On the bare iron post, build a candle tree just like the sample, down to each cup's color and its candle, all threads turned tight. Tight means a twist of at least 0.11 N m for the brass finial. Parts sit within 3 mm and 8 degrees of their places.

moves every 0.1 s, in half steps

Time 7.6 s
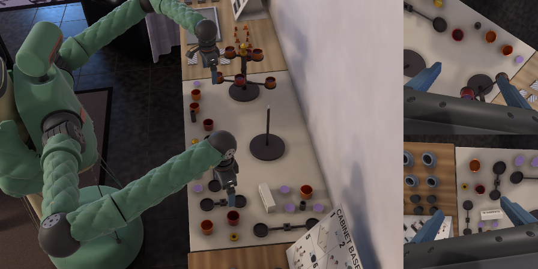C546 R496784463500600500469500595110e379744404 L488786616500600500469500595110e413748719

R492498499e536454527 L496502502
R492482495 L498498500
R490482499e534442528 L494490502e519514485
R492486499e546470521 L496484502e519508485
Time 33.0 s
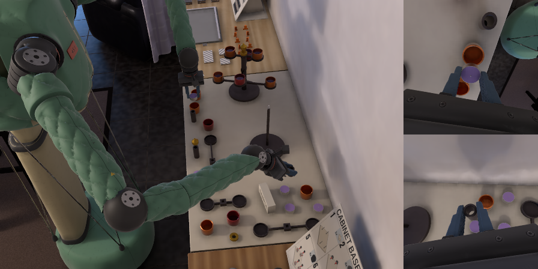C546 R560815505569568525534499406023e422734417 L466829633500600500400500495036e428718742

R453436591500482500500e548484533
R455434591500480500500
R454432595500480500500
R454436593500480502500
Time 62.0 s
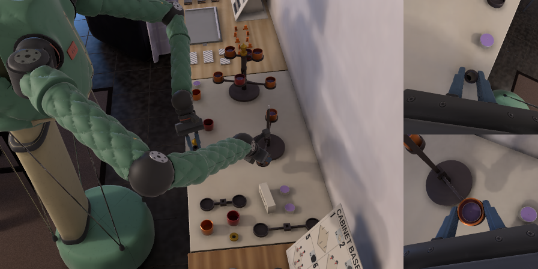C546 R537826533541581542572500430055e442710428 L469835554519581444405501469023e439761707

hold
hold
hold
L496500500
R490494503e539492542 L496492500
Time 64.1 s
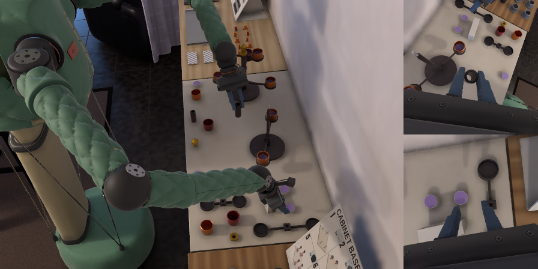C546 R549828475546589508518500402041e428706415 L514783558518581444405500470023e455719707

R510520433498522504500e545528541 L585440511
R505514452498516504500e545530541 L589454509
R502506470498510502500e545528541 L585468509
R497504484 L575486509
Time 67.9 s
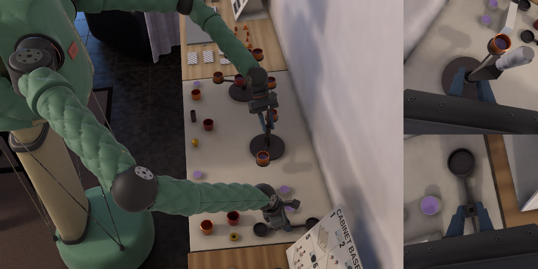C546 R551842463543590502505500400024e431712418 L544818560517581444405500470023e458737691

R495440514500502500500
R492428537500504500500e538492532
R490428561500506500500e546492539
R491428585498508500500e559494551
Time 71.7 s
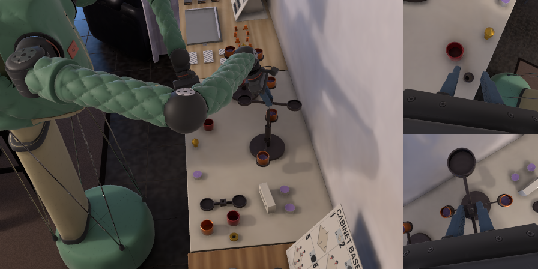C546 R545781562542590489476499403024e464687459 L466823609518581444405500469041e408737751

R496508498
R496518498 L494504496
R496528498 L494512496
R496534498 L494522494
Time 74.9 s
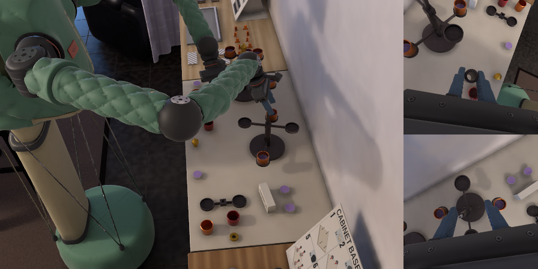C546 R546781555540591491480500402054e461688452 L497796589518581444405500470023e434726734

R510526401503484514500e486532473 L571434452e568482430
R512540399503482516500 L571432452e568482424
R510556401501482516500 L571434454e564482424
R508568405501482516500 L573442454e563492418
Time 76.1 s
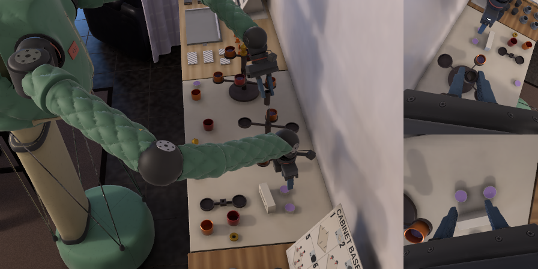C546 R554820497509600502517500402054e447706433 L542772561517581444405499470023e460715700

R506558432497486512500 L510500495
R505546444494488508500
R501534458496492506500 L498498502
R502522474498494504500
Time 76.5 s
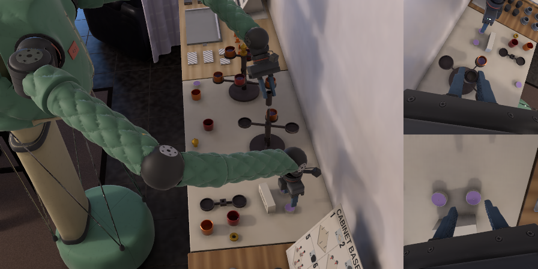C546 R555831484501600501526500404054e447712434 L544772560518581444405500470023e460715698

R501512484
hold
hold
hold
R498508502498500500500 L498508502
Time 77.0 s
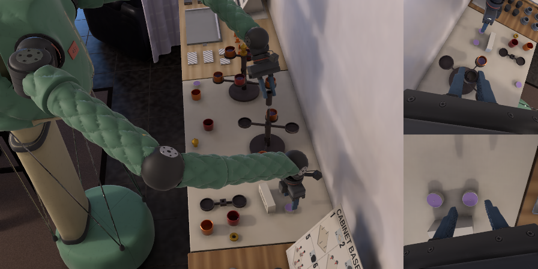C546 R555832483500600500527500404054e447713435 L544772560518581444405500470023e460715698

R500520504 L498516504
R500538502 L498526504
R500546500498500500500 L500530502
R498544500 L498536500
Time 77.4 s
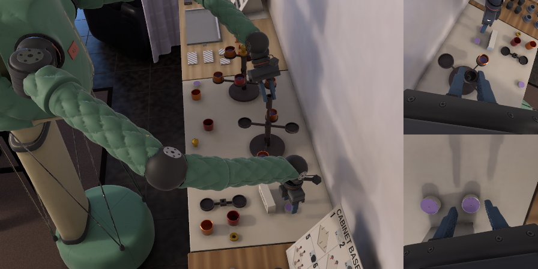C546 R556841483500600500527500404054e449717437 L544778561518581444405500470023e460718698

R498528500498500498460 L496536500
R496514498498500498460 L496538500
R498502498498500500460 L496540500
R500498500500500500463 L496550500e509548453
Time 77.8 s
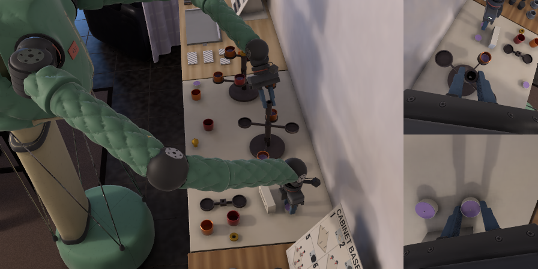C546 R555843483500600499527499404035e449719439 L544786560518581444405500470023e460722697

L498560502
L498554502
R500498498498500500500 L498542502
L498528502
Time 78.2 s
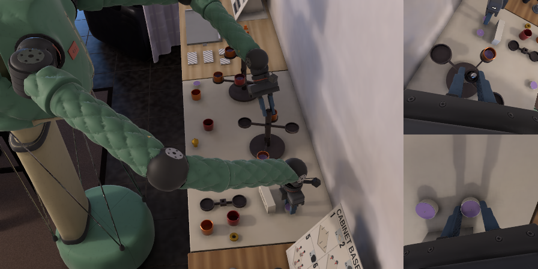C546 R556843483500600500527500404035e450719439 L544797561518581444405500470023e459727696

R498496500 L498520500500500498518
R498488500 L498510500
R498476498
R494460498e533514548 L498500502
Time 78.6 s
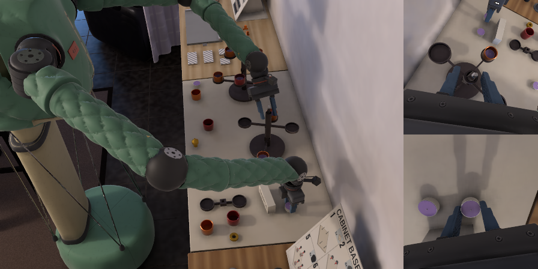C546 R555840483500600500527500404035e449718438 L544799560518581444405500470041e459729695

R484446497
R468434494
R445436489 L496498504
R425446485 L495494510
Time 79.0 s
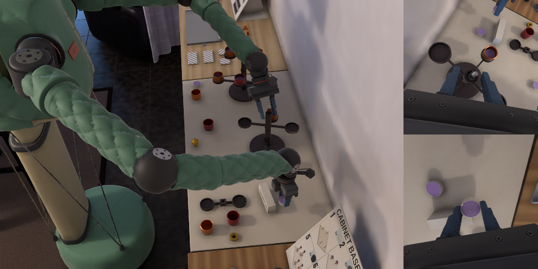C546 R547828482501600499527499404036e444709430 L544799561518581444405500470041e459729696

R409462484 L491486521
R397480480 L488478535
R391494481e479510481 L482474541502500500513
R389508479e479514483 L474478534504500502500
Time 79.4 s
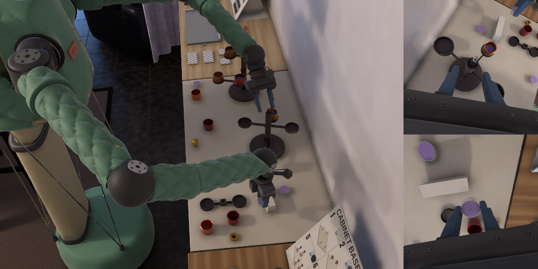C546 R527824478501600499527499404035e430705417 L541794568518581444405501470054e456726702

R391514479e477516483 L465484514506500502500
R392518478e481518487 L449494489510500503500
R401518482 L436500468512500505500
R417516485 L421512455516500507500
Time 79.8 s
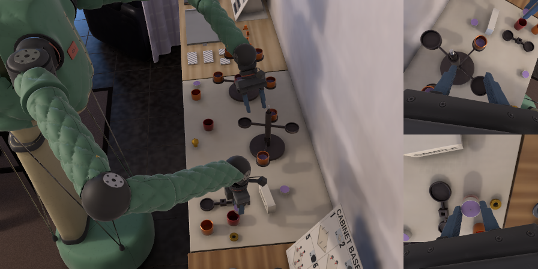C546 R508827475501600499527499404035e417704407 L532793565516584449405500470054e457723703

R433512488 L411526451520500507500
R449508491 L405542446522500507500e535510418
R464506494 L407550448522500507500
L407556448523500509500
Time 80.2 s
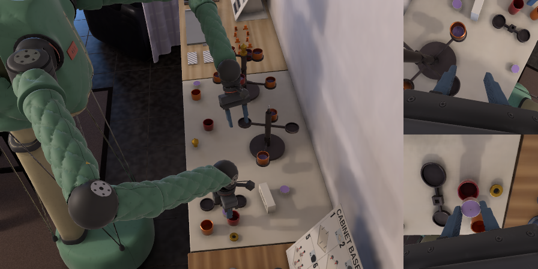C546 R497829473500600499527499404035e410705403 L512801553512592464405500469054e462721693

R492502500 L411560453523500509500
L411562453522500507500
L409564451522500507500
L411564451522500507500e520536395
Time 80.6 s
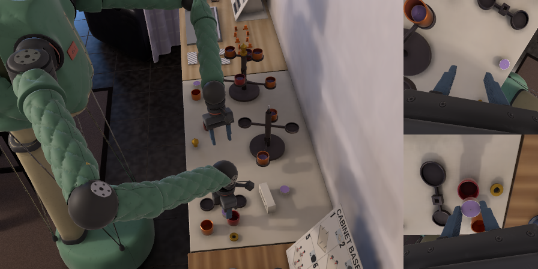C546 R497829473500600499527499404035e409705402 L494814543507597479405500469054e466725678

L411562451522500507500
L413560451520500507500
L419558455520500507500
L432550464516500507500
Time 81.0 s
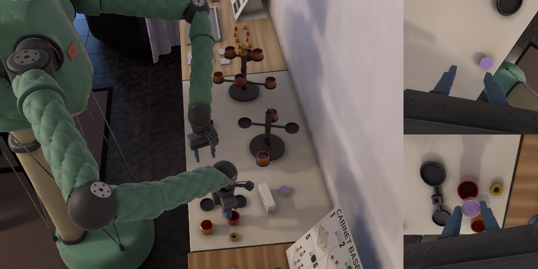C546 R497829473500600499527499404035e409705402 L477827533502600493405500469054e469730660

L442542469514502505500
L457530481510500503500
L469520486506500502500
L486508495
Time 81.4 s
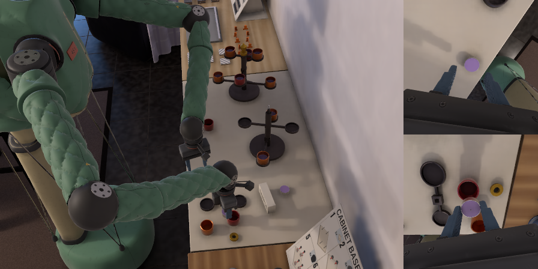C546 R497829473500600499527499404035e409705403 L470832529500600500405500469054e468734649

hold
L498500500
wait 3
R496500502
hold
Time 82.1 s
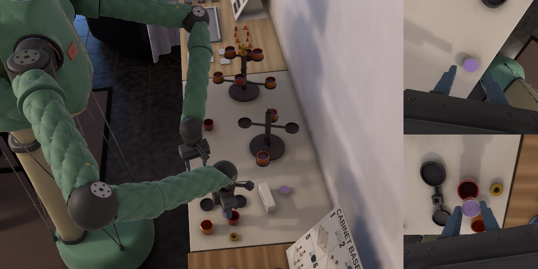C546 R497829473500600499527499404035e409705402 L470832529500600500405500469054e468734649

hold
hold
R504504504
R514508505
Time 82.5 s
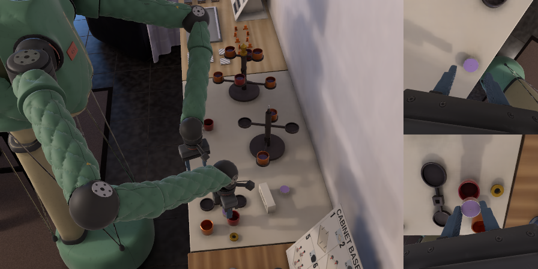C546 R498829473500600499527499404035e410705403 L470832529500600499405500469054e468734649

R523512509500500500500
R525516511
R516522507
R504526504e559524541
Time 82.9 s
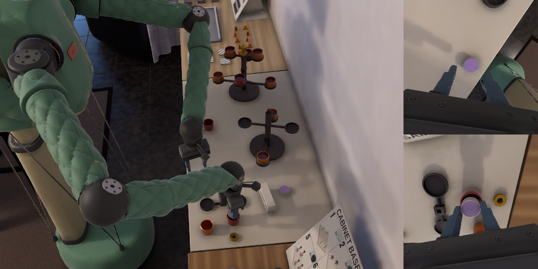C546 R502833475500600500527500404035e415707406 L470832529500600499405500469054e468734649

R496526500e552522537
R496520500
R494514498
hold
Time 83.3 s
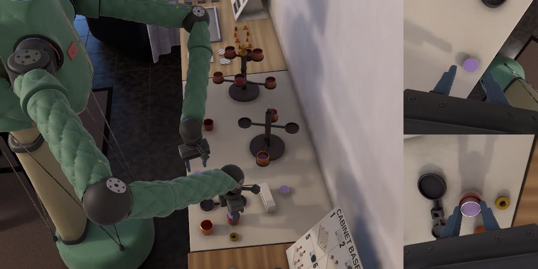C546 R502837475500600500527500404035e417708407 L469832529500600499405500469054e468734649

hold
hold
R498500500500500500530 L496512502502500500500
L494524502
R496500500 L494540502
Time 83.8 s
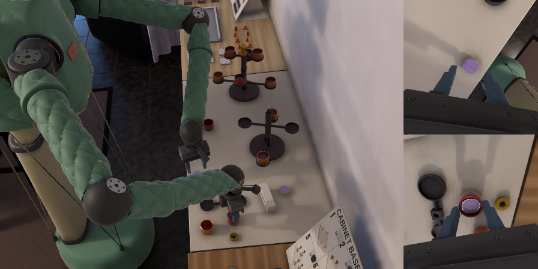C546 R502837475500600500527500404045e417708407 L469834529500600500405500469054e468735648

L496548500
L496546500
R496502500 L498530500500500500460
R496510500 L498516502500500500460
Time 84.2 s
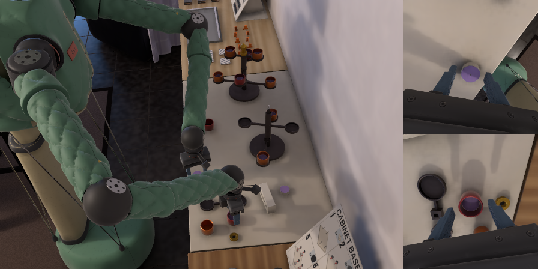C546 R502837475500600500527500404065e417708407 L469843529500600500405500469054e467740647

R496520500 L498506502500500498460
R496526500 L498502502500500498463
R498526500500500500460
R498516500500500500460
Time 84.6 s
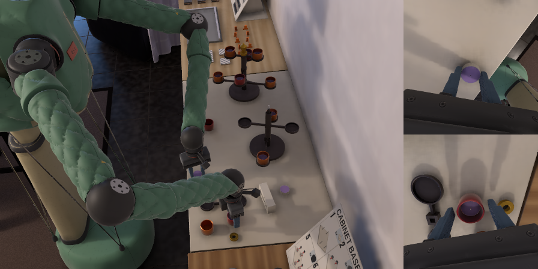C546 R502842474500600500527500404065e418710408 L469843529500600500405500469036e466741647

R498506502500500500460
R496500502498500500460 L496502500
R496500500498500500490 L496500500
R496500500500500500490 L496492500
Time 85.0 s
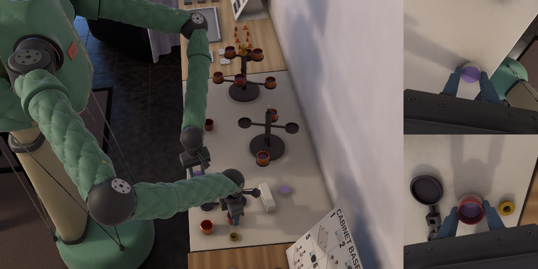C546 R502842475500600500527500404046e419710409 L469843529500600500405500469035e466741647

R496500500500500500490 L498480502
L498464506
R496498500 L499458516e505484510
R496488500 L500462538e504482528
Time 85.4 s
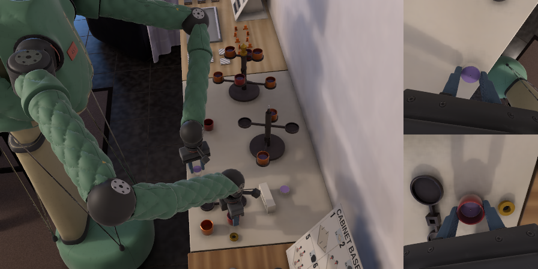C546 R502842475500600500527500404046e418710408 L470836531501600500405501469035e468737649

R496474500 L504470562
R500458506 L507480588
R505448512500496500500 L512482601
R520448531500490500500e556498539 L513486611
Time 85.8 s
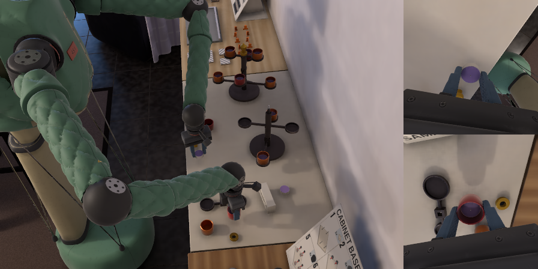C546 R503835476500600500528500404046e417708407 L472832547501600500405501469035e467731666

R535456550498486500500e579498555 L511488610
R552462569498482500500 L513492611
R563464582500476500500 L513494615e475486588
R565464588500474500500 L513496613e471486586
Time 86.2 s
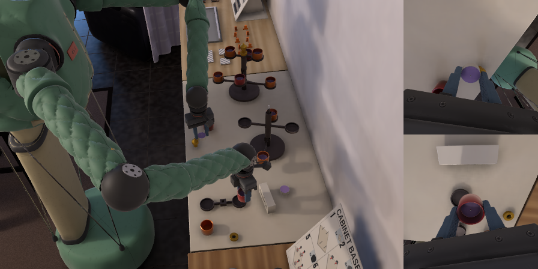C546 R513826489500600500540500409046e427705414 L475830570500600500405500469035e463726687

R565464588500474500500 L511498612e469490580
R565464588500474500500 L509500608e467492578
R565464588500474500500 L510500602e468492568
R568464590500476498500 L509500590
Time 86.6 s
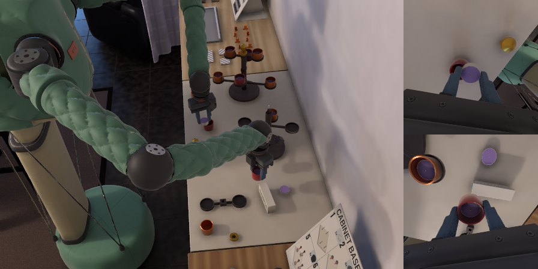C546 R530818509500600500559500419046e442702427 L478829594500600500405500469035e456721706

R565466588498476498500 L507502574
R565464586498474500500 L503502550
R567464588500474500500 L500502532
R565464588500474500500 L499502514
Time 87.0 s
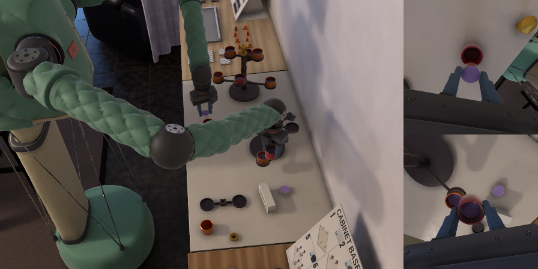C546 R544811527500600500572500431046e454701442 L480829604500600500405500469035e450719715

R566464590500474498500
R563466584500476498500
R561468580500478500500e568528638
R554470571500480500500e560532631
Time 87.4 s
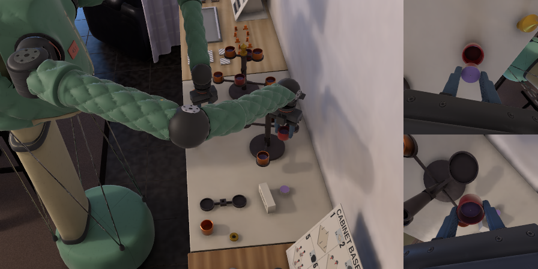C546 R558804544499600500583500444046e465701459 L480829604500600500405500469035e450719716

R544474559500484498500e549538617
R528484540500488498500e542542604
R518486525500492498500e536538590
R509494511 L496502500
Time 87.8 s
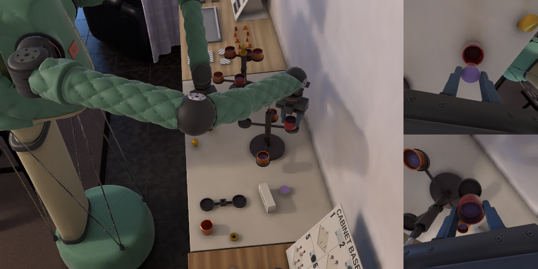C546 R564801552500600500587500451046e469699469 L480829604500600500405500469035e450719716

hold
hold
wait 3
L496502498
R498498500498500500500
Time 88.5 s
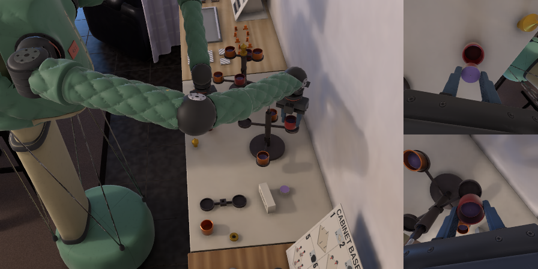C546 R564801552501600500587500451046e470700469 L480829604500600500405500469035e450719716

L496502498
hold
hold
R504504506
R511510511
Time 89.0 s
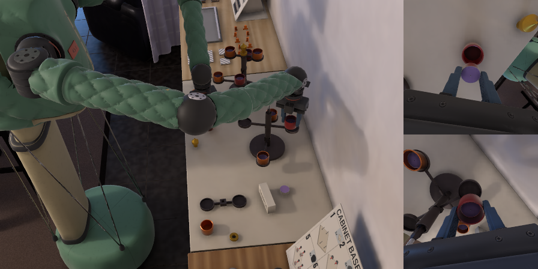C546 R564801553500600500587500451046e470700470 L480829604500600500405500469035e450719716

R513516517
R511520517500500500500
R505522512
R500524506
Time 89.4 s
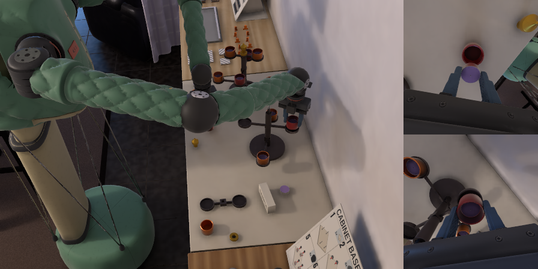C546 R566805556500600500587500451046e472703475 L480829604500600500405500469035e450719716

R498522500
R498518498500500500519
R500510498
R500504498500498500500
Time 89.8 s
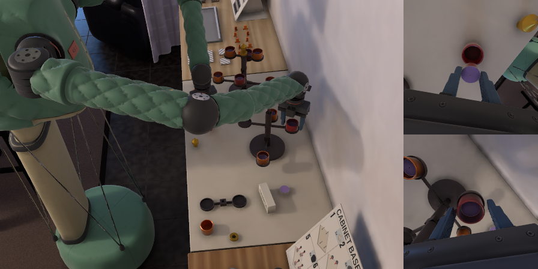C546 R566809556500600500587500451062e472705475 L480829604500600500405500469035e450719716

R500500500
hold
hold
R500498500
R500488500
